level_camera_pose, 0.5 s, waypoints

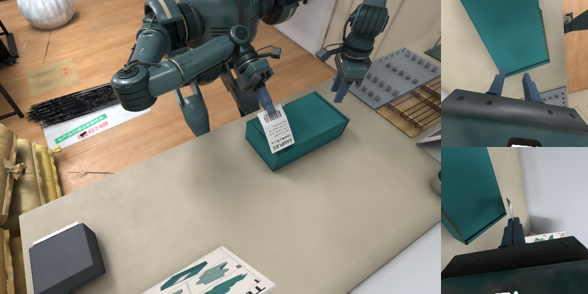R 124 494 498, 42 53 -74, 26 -85 -46, 0. L 326 506 576, 0 100 0, 9 0 100, 36. Base. Camera 666, -1 80 61, 100 1 0
R531623374542553426526415454000 L582627394500600500509500600036 B500500500

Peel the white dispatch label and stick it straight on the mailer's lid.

R551628392545539420520408467000 L582626394500600500508500600036
